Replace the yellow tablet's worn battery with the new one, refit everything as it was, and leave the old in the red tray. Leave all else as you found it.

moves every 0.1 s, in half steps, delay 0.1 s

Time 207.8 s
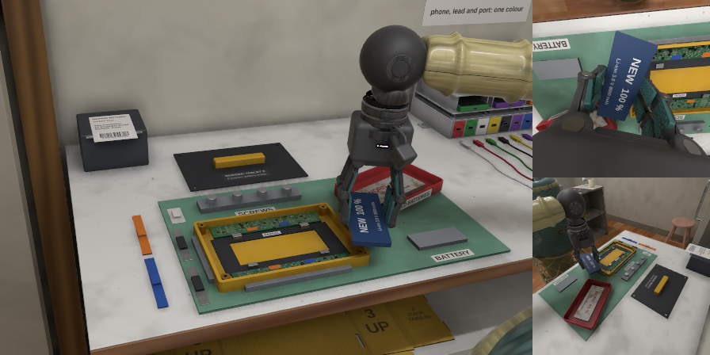C528 R544612435499600501401499510056e663563431

R461498491501538503500e465486510
R460498493501538503500e463486509
R461498491499538502500e463484509
R461498491499538502500e461484509
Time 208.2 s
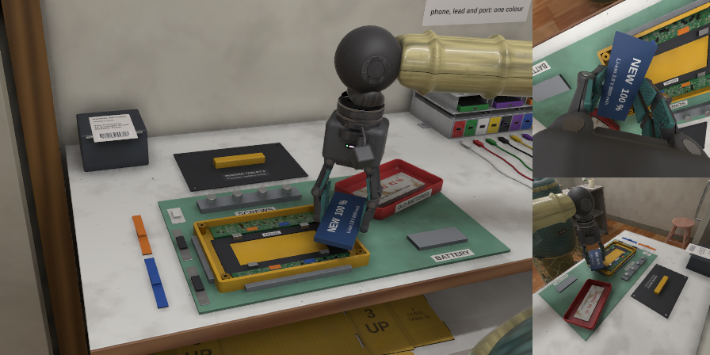C528 R535612433498600502408497539056e655560433

R461500491499536502500e460486508
R460500493499536502500e462486507
R460498493499538502500e460486506
R461498491499538502500e460486506
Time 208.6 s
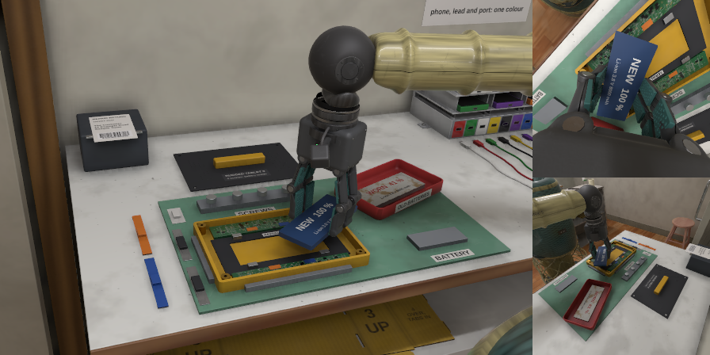C528 R526612431497600502423497564056e646557435

R461502491499538502500e461484504
R463506492499538502500e461488504
R465510493499538502500e463492505
R466516493499536502500e465496505
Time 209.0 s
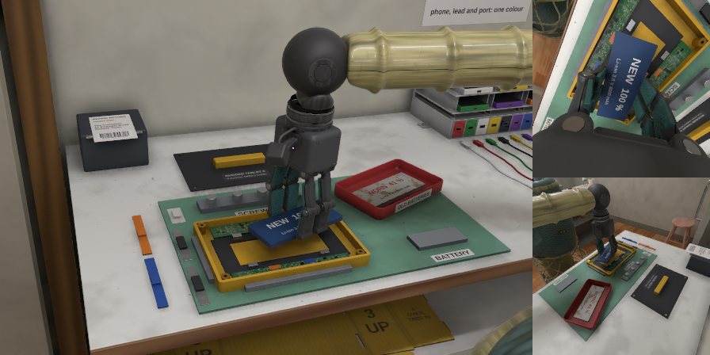C528 R518613430497600502445497584056e638554436

R476524496499532502500e475502505
R486532498500528500500e484506505
R494530498500516500500
R499522497
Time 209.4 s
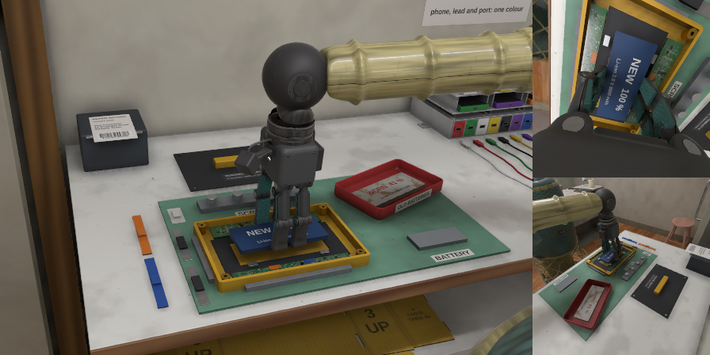C528 R513619429497600503466497594056e634555437

R505510497
R509504497500500500500
R508502496498502499500
R503502499497500497500
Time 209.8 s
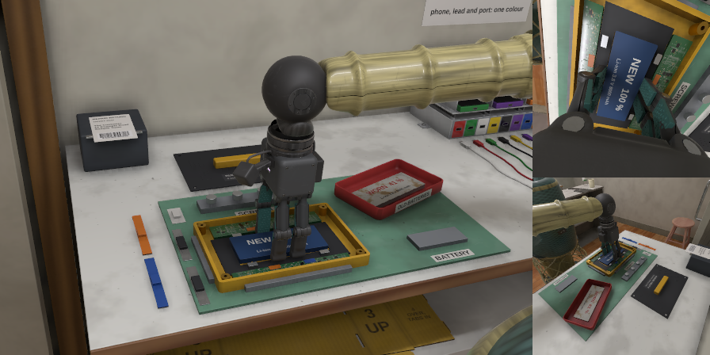C528 R514622428498600503467497594056e635555437

R498504499495500496500
R498504499
R498502499498500499500
R498502499
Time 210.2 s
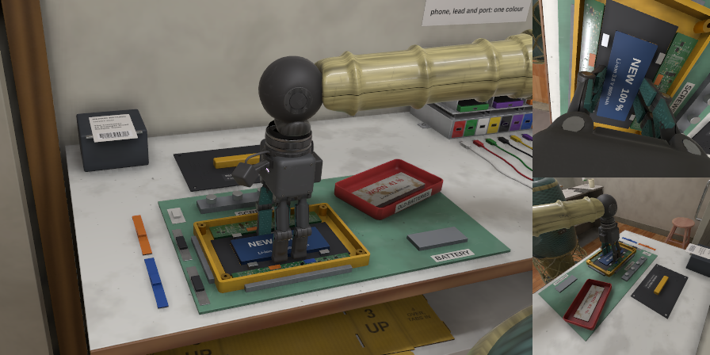C528 R514622429500600501467499594056e633555437

hold
hold
R498504499500500500510
R498504499500500500508
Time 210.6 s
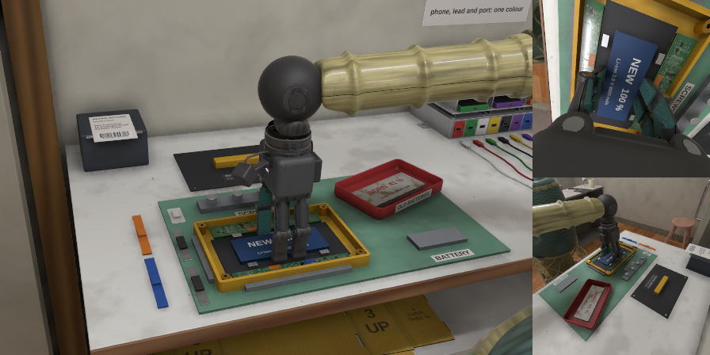C528 R514622429500600500467500594056e633555437

hold
hold
R500498500
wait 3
R500484500
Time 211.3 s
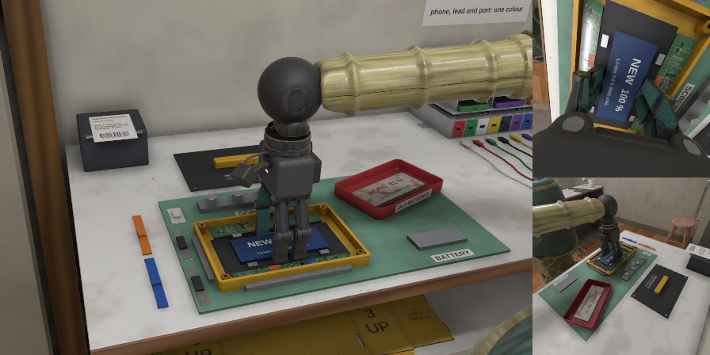C528 R514622429500600500467500594064e633556437

R495466496500500500480e497490497
R471460478e473484498
R446466459e444476499
R426480444e420476499
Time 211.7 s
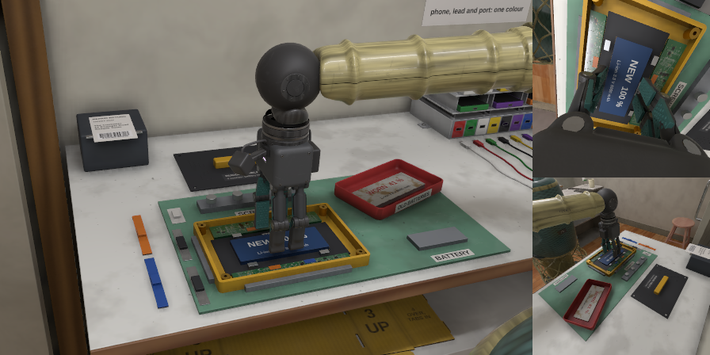C528 R510616426500600500467500594044e627552437

R417492437e408482499
R417500437e408488498
R422502441e415492496
R436504452e428494494
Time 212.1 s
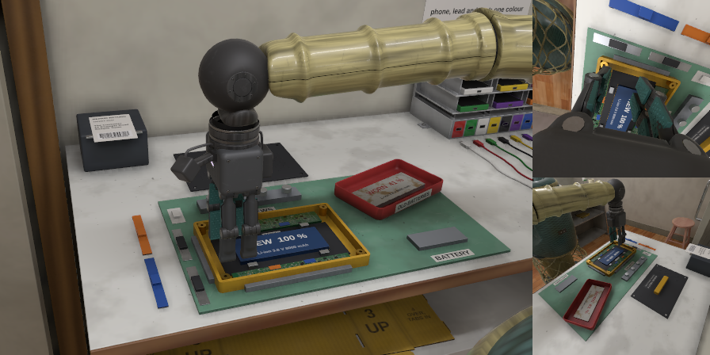C528 R492614412501600500467500594044e606548436

R451506463e446494493
R468508475e465502497
R482508486
R491506495
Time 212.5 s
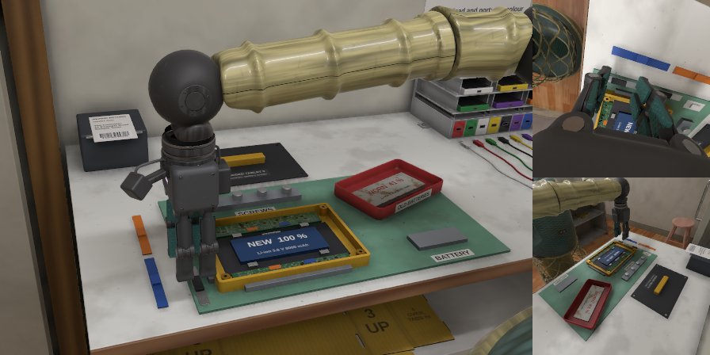C528 R482616405500600500467500594044e597548435

hold
hold
hold
hold
R501510498500500500497
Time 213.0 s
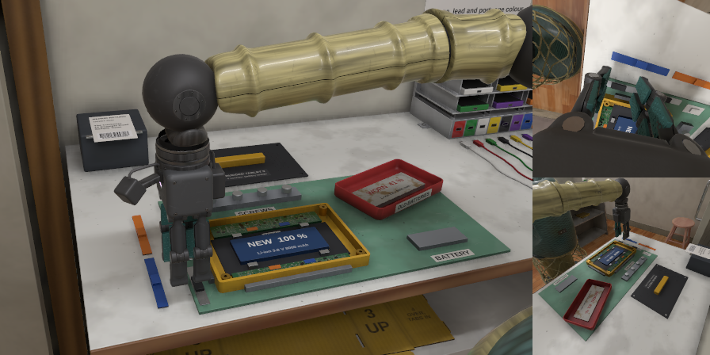C528 R481616405500600500467500594044e597548435

R501522498
R500526500
R500522500
R500516500
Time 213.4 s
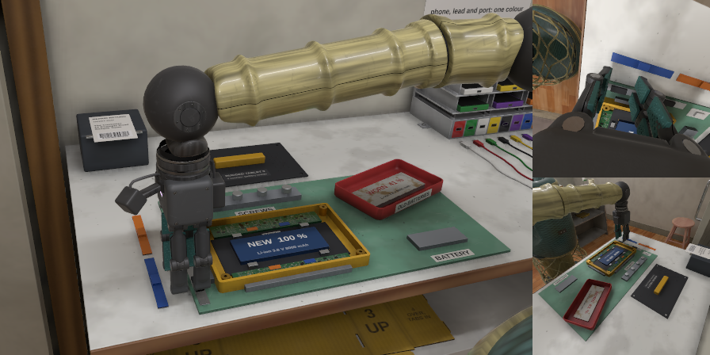C528 R482621405500600500467500594041e596550436

R500512500
hold
hold
R500498500500500500482
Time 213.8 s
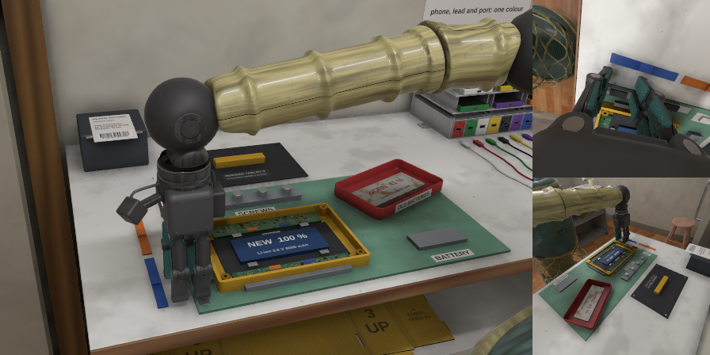C528 R482623405500600500467500594041e596550436

hold
hold
hold
hold
